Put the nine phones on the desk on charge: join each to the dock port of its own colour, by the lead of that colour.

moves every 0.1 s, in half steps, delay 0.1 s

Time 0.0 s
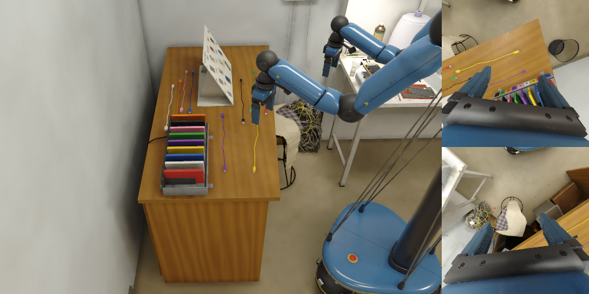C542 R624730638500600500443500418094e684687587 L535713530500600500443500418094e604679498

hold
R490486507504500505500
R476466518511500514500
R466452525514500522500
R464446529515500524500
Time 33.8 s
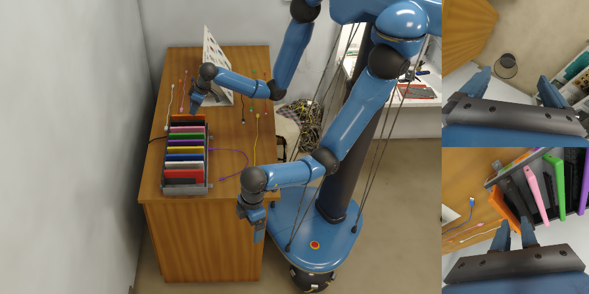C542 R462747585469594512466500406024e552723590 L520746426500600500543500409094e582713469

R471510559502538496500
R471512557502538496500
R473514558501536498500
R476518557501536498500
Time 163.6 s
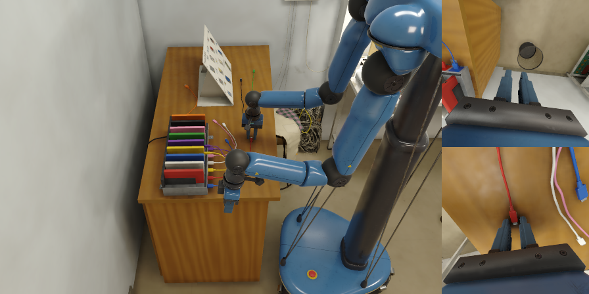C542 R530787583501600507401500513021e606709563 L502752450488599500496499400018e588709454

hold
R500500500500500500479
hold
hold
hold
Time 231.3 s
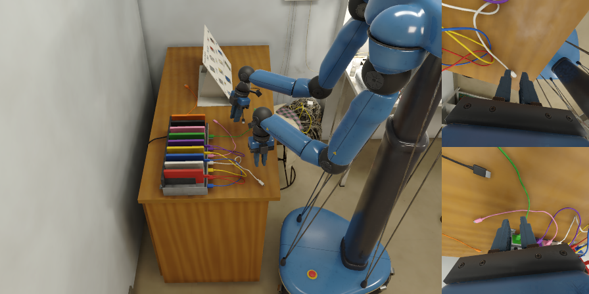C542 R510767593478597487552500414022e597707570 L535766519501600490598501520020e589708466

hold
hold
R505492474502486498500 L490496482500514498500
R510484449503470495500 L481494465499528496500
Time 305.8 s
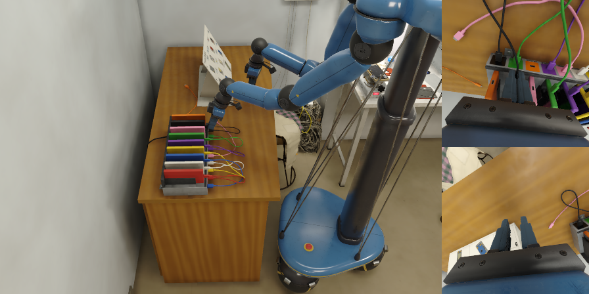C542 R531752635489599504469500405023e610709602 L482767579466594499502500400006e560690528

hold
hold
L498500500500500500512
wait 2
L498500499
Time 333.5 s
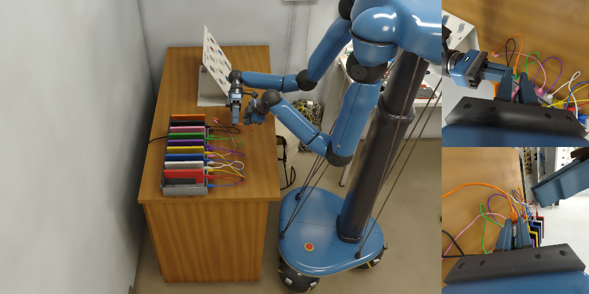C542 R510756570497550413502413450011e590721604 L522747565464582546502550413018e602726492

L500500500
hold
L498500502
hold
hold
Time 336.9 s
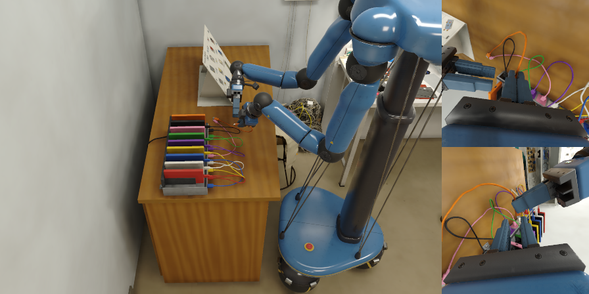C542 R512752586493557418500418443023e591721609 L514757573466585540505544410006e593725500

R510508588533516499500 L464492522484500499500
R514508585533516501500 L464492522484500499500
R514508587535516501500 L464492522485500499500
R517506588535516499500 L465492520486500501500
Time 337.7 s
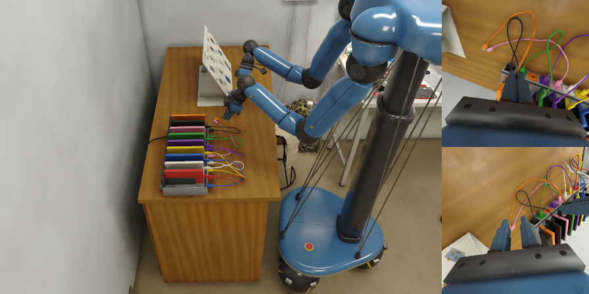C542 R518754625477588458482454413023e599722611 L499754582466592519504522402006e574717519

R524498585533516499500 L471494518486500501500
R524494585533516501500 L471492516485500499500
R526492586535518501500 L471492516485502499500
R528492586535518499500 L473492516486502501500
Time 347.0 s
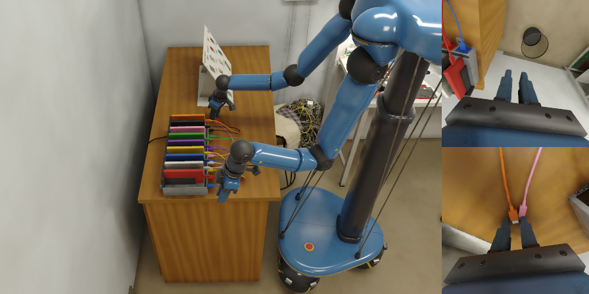C542 R484785621477596514448500415023e575714603 L496751461470595497510500401018e584724485

hold
hold
hold
hold
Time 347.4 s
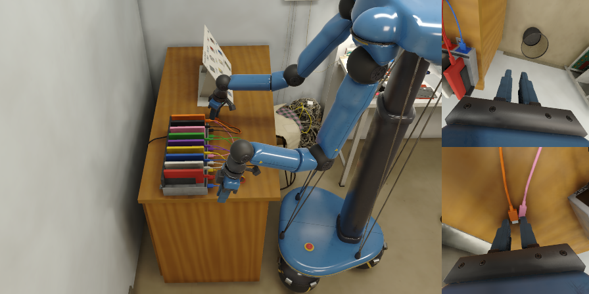C542 R484785621477596514448500415015e575714603 L496751461471595496510500401018e584724485

hold
R502510502
R502508502
R502504500
hold
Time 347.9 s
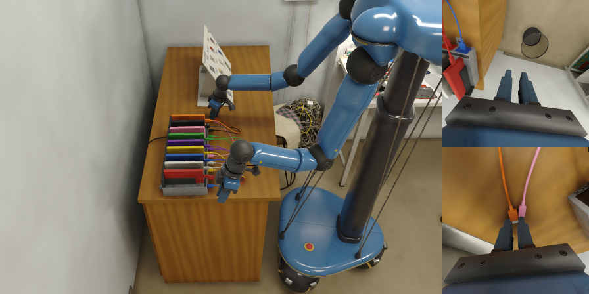C542 R484785621477596514448500415014e575714603 L495751461471596496510500401018e584724485

hold
hold
R489504508
R477504515
R471502518
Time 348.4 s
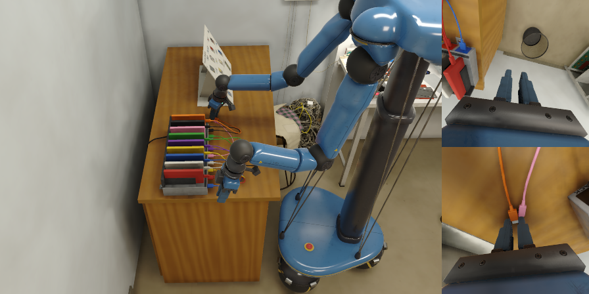C542 R482785622477596514448500415015e572712604 L496751461471595496510500401018e584724485

R470502521
R473502518
R482502512
R491504506
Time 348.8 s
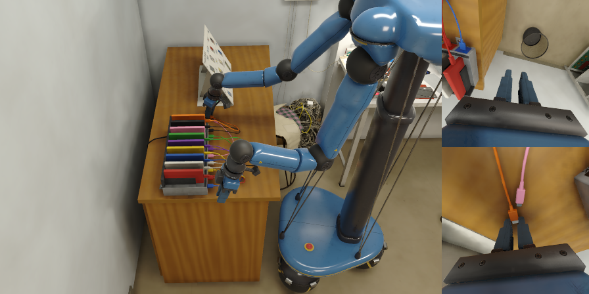C542 R477785625478596514448500415014e566707606 L495751461471596496510500401018e584724485

R495508503
hold
R498508502500500500500
hold
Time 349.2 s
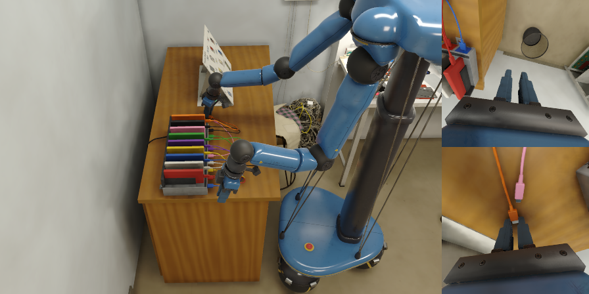C542 R476785626478596514448500415014e564706606 L496751460470595497510500401018e584724485

hold
R498508502500500500510
hold
hold
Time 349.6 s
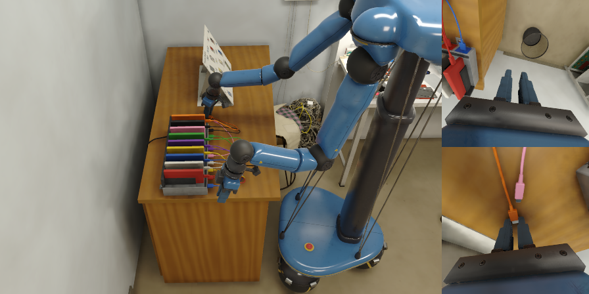C542 R476785626478597514448500415014e564706607 L496751461471595497510500401018e584724485

hold
hold
hold
hold
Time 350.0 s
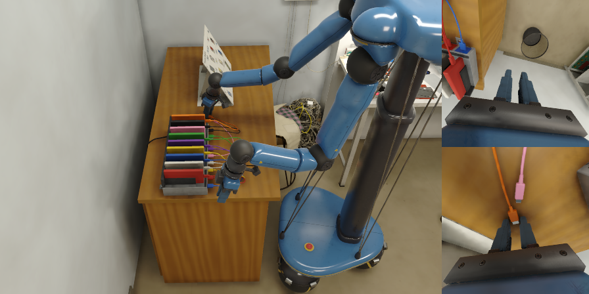C542 R476786626478597514448500415024e564706607 L495751461471596496510500401018e583724485

hold
R502484498
R502462498
R504444499
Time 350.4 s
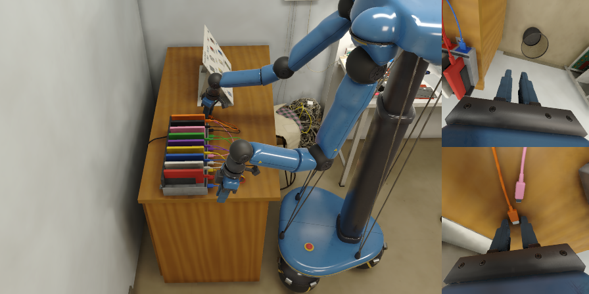C542 R476784626478597514448500415024e565707606 L495751461471596496510500401018e583724485

R505436497
R512440491
R525456484
R525474484500498500500
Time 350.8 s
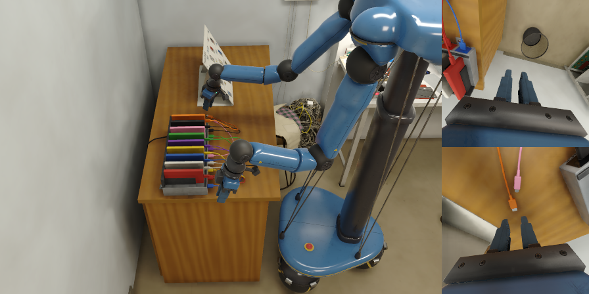C542 R478771624478597514448500415024e571711605 L495751461471596496510499401018e583724485

hold
R504500499
hold
hold
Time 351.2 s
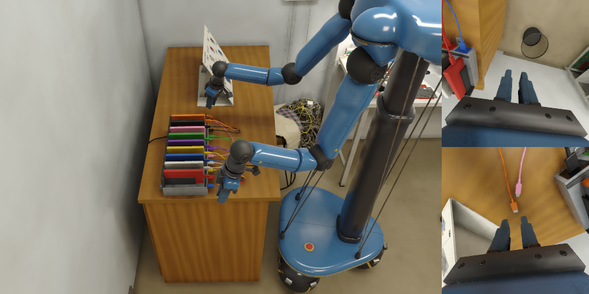C542 R480769623477596513449500414024e573712604 L495751461471596496510500401018e584724485

hold
R500526500500498500500
R500552498500494500500
R500558500500492500500
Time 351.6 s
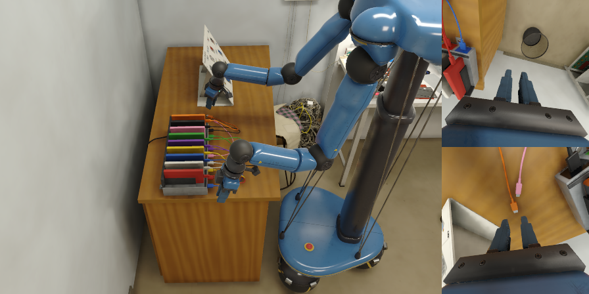C542 R480773623478597513450500414024e573712605 L495751461471596496510500401018e584724485

R500550500500494500500
R502540500500496500500
R502530500
R500522500
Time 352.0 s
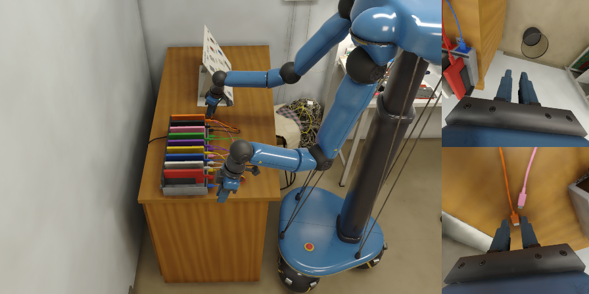C542 R480783623477597512453500412024e571711605 L495751461471596496510499401018e583724485

R500516500
R500508500
hold
hold
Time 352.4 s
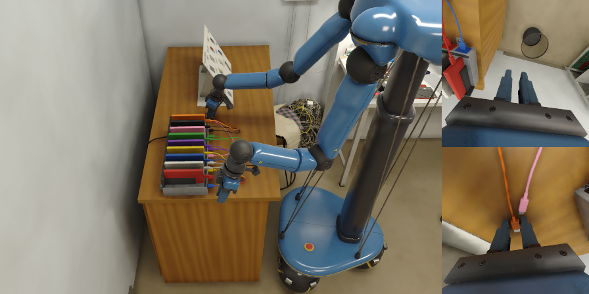C542 R480786623477597512453500412024e571711605 L495751461471596496510499401018e584724485

R500498500500500500475
hold
hold
hold
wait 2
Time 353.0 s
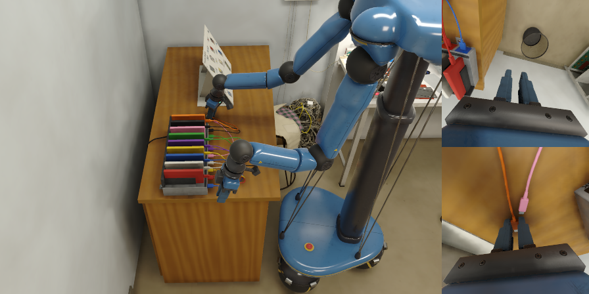C542 R480786623477597512453500412015e571711605 L495751461471596496510500401018e583724485

hold
R504490497
R505480497
R507470496
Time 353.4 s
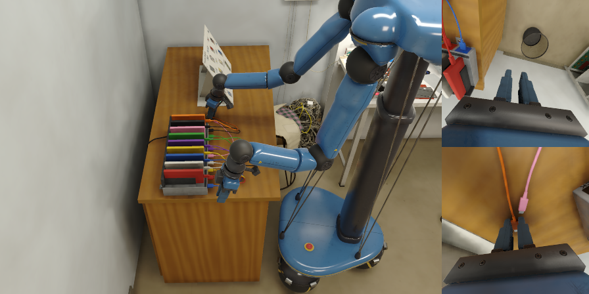C542 R481784623477597512453500412014e572712605 L495751461471596496510499401018e583724485

R509466496
R507476496
hold
hold
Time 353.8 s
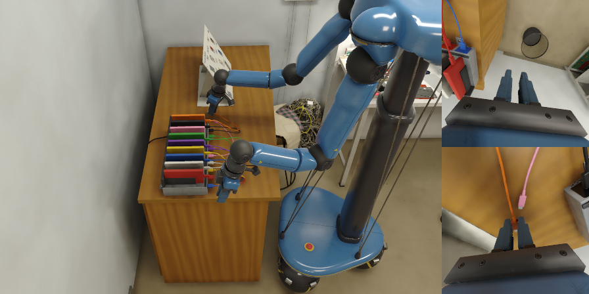C542 R482779622477597512453500412014e574713604 L495751461471596496510500401018e583724485

hold
R505472483503494495500
R513442465508488490500
R523428446507482486500
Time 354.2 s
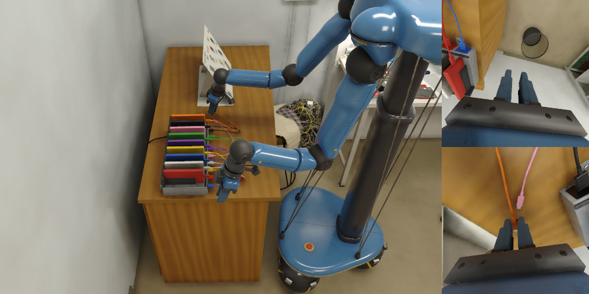C542 R483773618480597514457504410014e575713602 L495751461471596496510499401018e583724485

R530430430503480483500
R529440416501476485500
R523454405498474490500
R513468397495472497500
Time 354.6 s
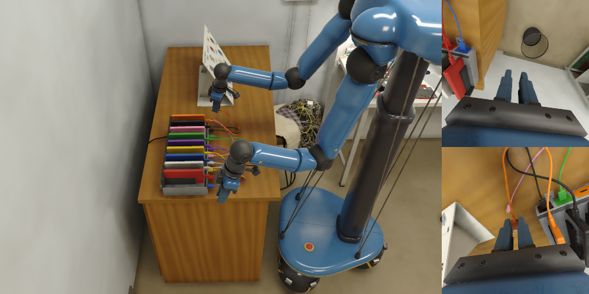C542 R489760601486598512474509404014e576714596 L495751461471596496510499401018e584724485

R504480393494472501500
R497494390491472508500
R492506393490474512500
R493520409493478514500
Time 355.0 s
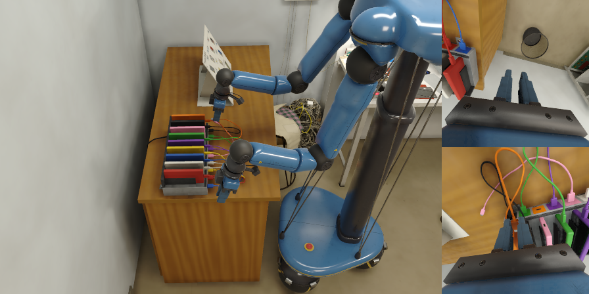C542 R489759577480598504494503400014e578715590 L495751461471596496510499401018e583724485

R494526432495482513500
R496518462
R499506488498496502500
hold
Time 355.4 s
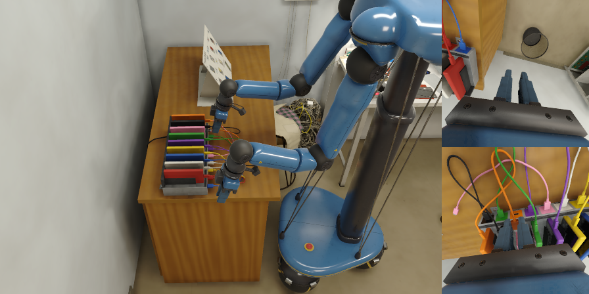C542 R488762567474597500503501400014e580716587 L495751461471596496510500401018e583724485

hold
hold
hold
hold
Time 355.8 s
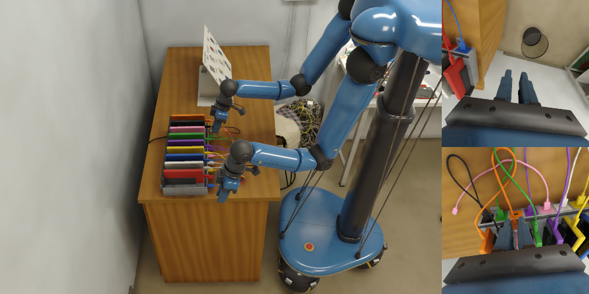C542 R488762568474597500503500400014e580716588 L495751461471596496510500401018e583724485

hold
hold
R500528500
R500556500
R500562500
